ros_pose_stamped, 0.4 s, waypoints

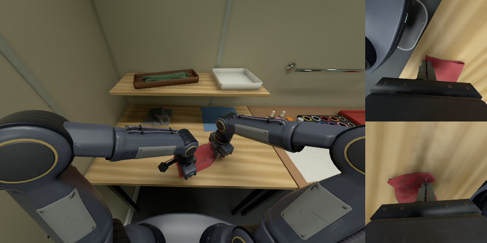R 394 -171 13, 0 1 -100, -90 -43 -1, 2. L 302 -8 14, 1 0 -100, 90 43 1, 2. Base. Head 0 42. Camera 54 -1 549, 74 0 -67, 0 -100 0
right_pose: {position: {x: 0.3939, y: -0.1705, z: 0.0132}, orientation: {x: -0.844, y: 0.536, z: 0.000, w: 0.003}}
right_gripper: {position: 0.0020}
left_pose: {position: {x: 0.3024, y: -0.0080, z: 0.0138}, orientation: {x: 0.532, y: 0.847, z: 0.004, w: 0.006}}
left_gripper: {position: 0.0020}
base: {forward: 0.0000, left: 0.0000, turn_left: 0.000}
head: {pan: -0.001, tilt: 0.735}

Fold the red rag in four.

right_pose: {position: {x: 0.3932, y: -0.1699, z: 0.0135}, orientation: {x: -0.844, y: 0.536, z: 0.001, w: 0.003}}
right_gripper: {position: 0.0031}
left_pose: {position: {x: 0.3028, y: -0.0073, z: 0.0113}, orientation: {x: 0.532, y: 0.847, z: 0.004, w: 0.006}}
left_gripper: {position: 0.0045}
head: {pan: -0.001, tilt: 0.736}
